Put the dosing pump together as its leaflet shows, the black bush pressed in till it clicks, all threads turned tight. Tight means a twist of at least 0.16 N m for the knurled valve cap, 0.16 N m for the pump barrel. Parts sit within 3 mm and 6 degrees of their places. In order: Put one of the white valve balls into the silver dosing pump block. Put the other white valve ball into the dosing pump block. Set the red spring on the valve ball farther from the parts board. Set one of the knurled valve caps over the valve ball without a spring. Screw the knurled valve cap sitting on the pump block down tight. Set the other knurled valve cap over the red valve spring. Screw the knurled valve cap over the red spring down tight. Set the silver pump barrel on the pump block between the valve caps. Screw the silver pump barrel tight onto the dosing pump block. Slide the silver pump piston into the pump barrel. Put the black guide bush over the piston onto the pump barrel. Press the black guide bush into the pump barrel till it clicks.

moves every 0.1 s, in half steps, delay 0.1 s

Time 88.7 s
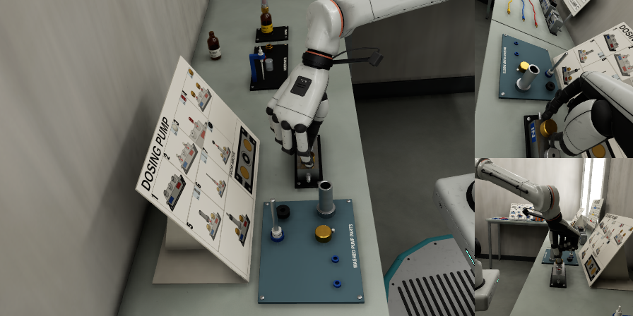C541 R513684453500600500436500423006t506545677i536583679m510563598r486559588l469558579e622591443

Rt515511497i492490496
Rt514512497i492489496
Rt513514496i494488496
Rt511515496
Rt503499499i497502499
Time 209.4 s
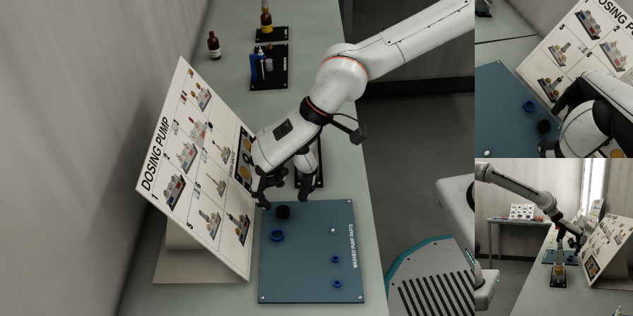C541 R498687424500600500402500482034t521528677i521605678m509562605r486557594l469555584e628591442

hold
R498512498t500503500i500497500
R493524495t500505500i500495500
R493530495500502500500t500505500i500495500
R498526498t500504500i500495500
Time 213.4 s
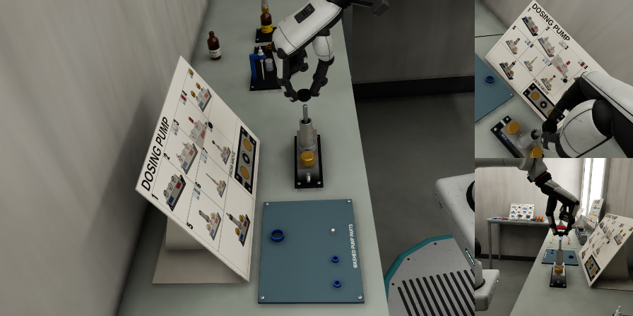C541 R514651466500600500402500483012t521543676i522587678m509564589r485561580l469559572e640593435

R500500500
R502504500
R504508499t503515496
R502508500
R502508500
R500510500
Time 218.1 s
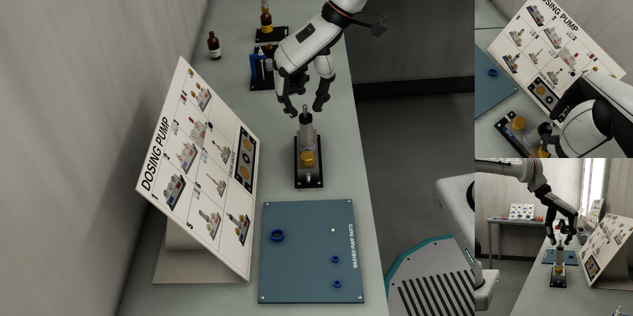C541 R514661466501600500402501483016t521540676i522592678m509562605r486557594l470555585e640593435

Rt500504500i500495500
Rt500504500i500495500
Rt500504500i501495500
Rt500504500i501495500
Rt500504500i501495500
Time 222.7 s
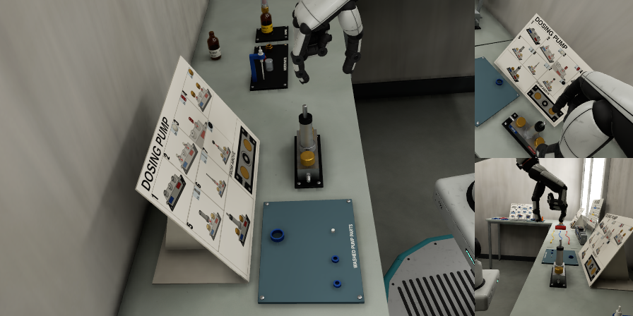C541 R526638464500600500402500483045t521520677i521612678m508561606r486557593l470555584e648595430

hold
hold
hold
hold
hold
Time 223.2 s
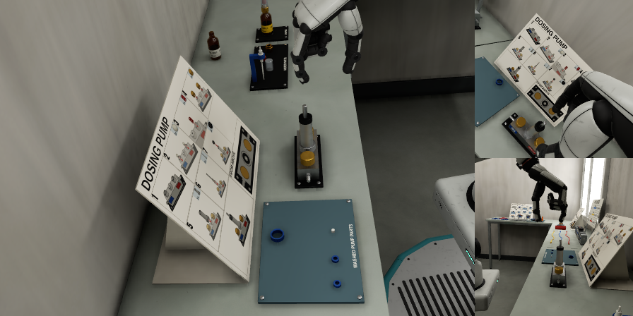C541 R526638464500600500402500483045t521520677i521612678m508561606r486557593l470555584e648595430

done
